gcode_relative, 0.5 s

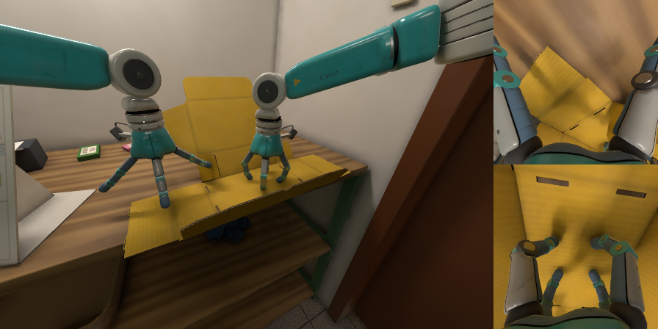R 512 -173 865, 0 1 -100, -90 44 1, 67, tips 0 -41 123, 37 0 123, 0 40 123, -39 0 123. L 510 70 893, 0 -1 -100, 98 20 0, 126, tips 0 105 99, 104 0 100, 0 -103 101, -103 0 101. Base. Head -16 28. Camera 163 -24 1102, 85 -24 -46, -27 -96 0

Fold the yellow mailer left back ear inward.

T1 G91 G1 X-0.1 Y0.4 Z-0.7 A0.0 B0.0 C0.0 S78.0
T1 M100 (thumb) 0.0 1.1 -0.4
T1 M100 (index) 3.0 0.0 -0.4
T1 M100 (ring) -1.4 0.0 -0.7
T2 G91 G1 X16.3 Y-16.8 Z-8.6
T2 M100 (ring) -1.0 0.0 -2.4
